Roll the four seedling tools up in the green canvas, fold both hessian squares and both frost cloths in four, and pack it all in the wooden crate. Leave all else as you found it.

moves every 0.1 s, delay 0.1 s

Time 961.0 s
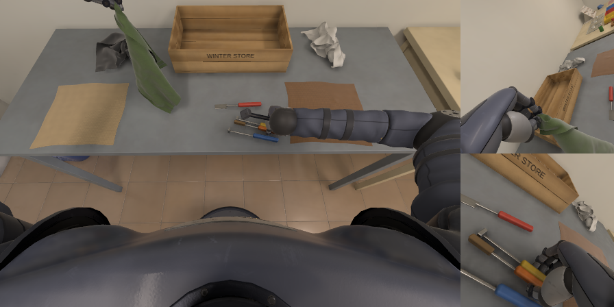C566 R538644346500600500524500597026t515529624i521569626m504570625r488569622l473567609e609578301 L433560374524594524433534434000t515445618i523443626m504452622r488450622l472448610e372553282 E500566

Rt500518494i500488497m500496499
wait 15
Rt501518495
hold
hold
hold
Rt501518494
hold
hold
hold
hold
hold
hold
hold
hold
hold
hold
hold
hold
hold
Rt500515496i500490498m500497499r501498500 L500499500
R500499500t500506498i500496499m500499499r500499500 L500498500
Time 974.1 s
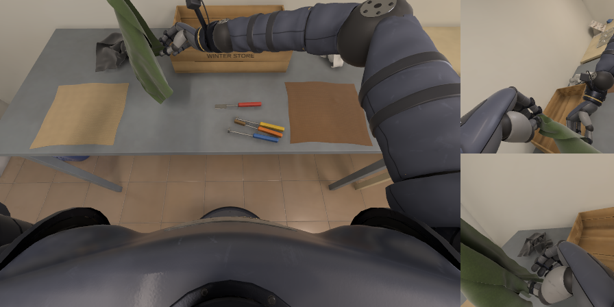C566 R449593384415547478475500597014t516534624i521564625m504562625r488563622l472564609e557545327 L435545374533588533438547438000t515445618i523443626m504452622r488450622l472448610e372550282 E500566

Rt499499500i500498500m500500501
Rt500507498i500497499m500498499
Rt499496502i500500501m500498501
Rt500503499i500498499m500498499r500496500l500496500
Rt502513496i500492498m500496499r500495500
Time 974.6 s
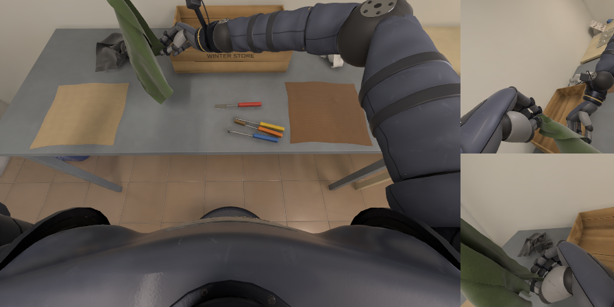C566 R449593384415547478475500597008t515537623i521559625m504560625r488560622l472562609e557545327 L435545374533588533438547438000t515445618i523443626m504452622r488450622l472448610e372550282 E500566

Rt500499500i500501500m500499500
Rt500504499i500498500m500498500l500498500
Rt501513495i499493498m500496499r500499500l500498500
Rt503520491i499489496m500494497
Rt503519492i499489496m500495498r500498500l500498500
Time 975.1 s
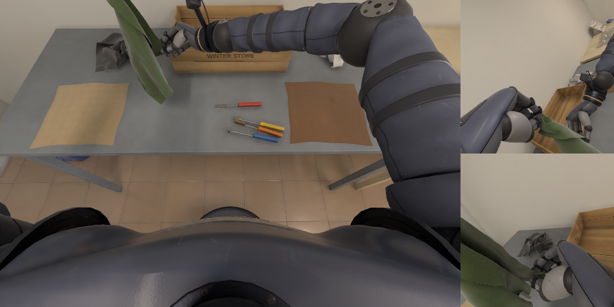C566 R449593384414547478475500597000t515544621i521557624m504555624r488556622l473557609e557545327 L435545374533588533438547438000t515445618i523443626m504452622r488450622l472448610e372550282 E500566

Ri500488496m500496499
Rt503517492i500487495r500498500l500498500
Rt503518491i499485494m501495498r500498500l500498500
hold
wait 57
R509497498502499497500 L498501500
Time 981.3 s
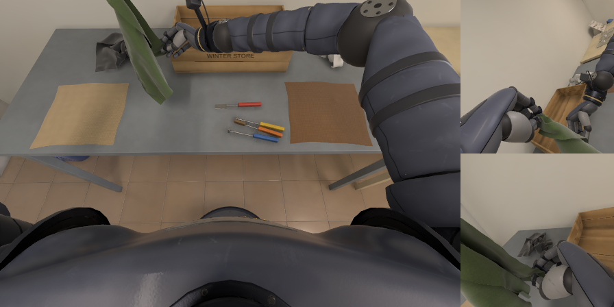C566 R449593384415547478475500597000t516546621i521558625m504554624r488552622l473554609e557545327 L435545374533588533438547438000t515445618i523443626m504452622r488450622l472448610e372550282 E500566

R518494497504497493500 L495502500499501500500
R526490495506496490500 L492504500498501500500
R531486493507496488500 L491506500497500500500
R530483493508497487500 L491507500496500499500
R527481492508497487500 L492508500495500498500
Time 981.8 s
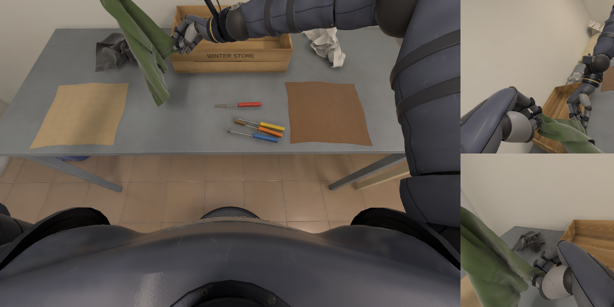C566 R462589381425562479469494595000t516546621i521558625m504554624r488552622l473554609e564532326 L432547374534589529437545436000t515445618i523443626m504452622r488450622l472448610e372551281 E500566

R521480491508498488500 L493509501494500498500
R515478491509500490500 L495510500494500498500
R509477491509501491500 L497510500494500498500
R504475490509503492500 L499511500494500497500
R501473489510504492500e490463479 L500512500493500496500
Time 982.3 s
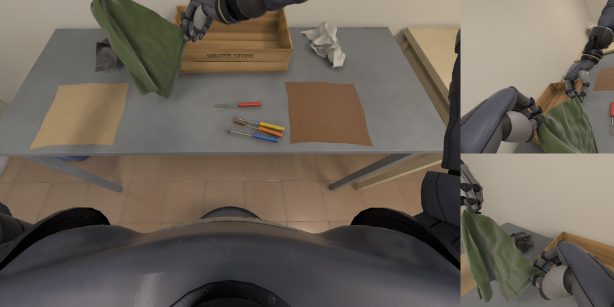C566 R471576377439579493468484593000t516546621i521558625m504554624r488552622l473554609e564504316 L429554374539590518439540431000t515445618i523443626m504452622r488450622l472448610e372552282 E500566

R500470489510504492500e489465477 L500513499491499496500
R499467489510504492500e487465474 L502514499489499495500
R499464489511505492500e485465471 L502515498488498494500
R499461490511506492500e484466468 L503516497488498493500
R498460490511506492500e485470467 L503517497487498493500
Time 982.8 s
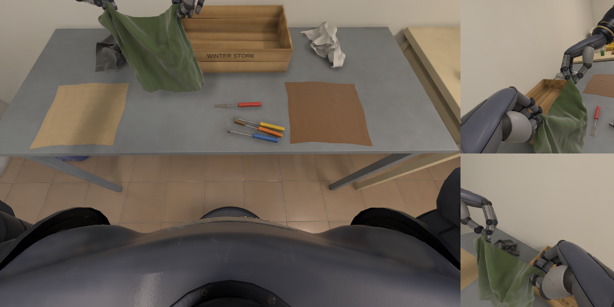C566 R472559372451586514473470592000t516546621i521558625m504554624r488552622l473554609e559489304 L430561373547588503444532423000t515445618i523443626m504452622r488450622l472448610e373554283 E500566

R497462490510505493500e488476470 L504516497487498493500
R498466492508505494500e491482475 L504514497489498493500
R499473494506504495500e496488483 L504511498491498495500
R499481496505502496500e500494492 L504508499494499497500
R499490498503501498500e502498497 L502504500497499498500
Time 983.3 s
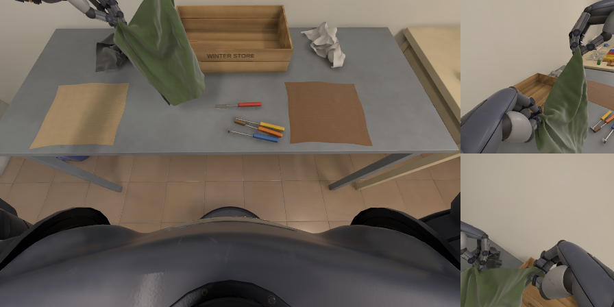C566 R471541369464588531477459588000t516546621i521558625m504554624r488552622l473554609e554477290 L432568371557581487450522416000t515445618i523443626m504452622r488450622l472448610e374557284 E500566

R500497500
L500500500500500500500
hold
hold
hold
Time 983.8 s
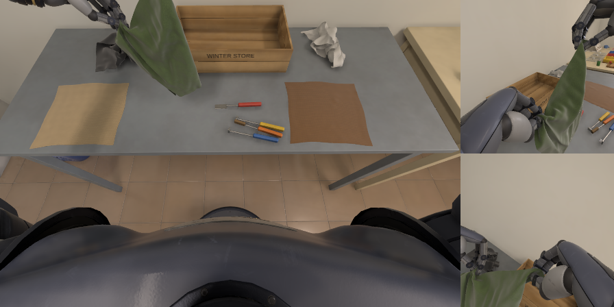C566 R471540368465587533477458588000t516546621i521558625m505554624r488552622l473554609e555476289 L433569371558580486451521415000t515445618i523443626m504452622r488450622l472448610e374557284 E500566

hold
E500489
E500467
E500445
E500438
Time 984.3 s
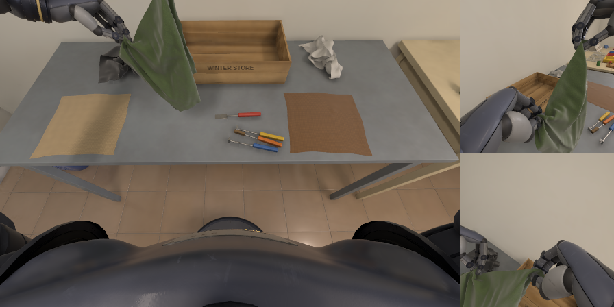C561 R471541367465587533477458588000t516546621i521558625m505554624r488552622l473554609e555477288 L433570369558580486451521415000t515445618i523443626m504452622r488450622l472448610e374558283 E500561

E500453
hold
hold
hold
hold
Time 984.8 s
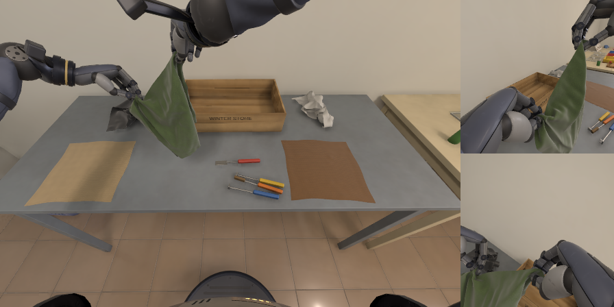C550 R471543364465587533477458588000t516546621i521558625m505554624r488552622l473554609e555480284 L433572366558580486451521416000t515445618i523443626m504452622r488450622l472448610e374561279 E500550

hold
hold
hold
hold
hold
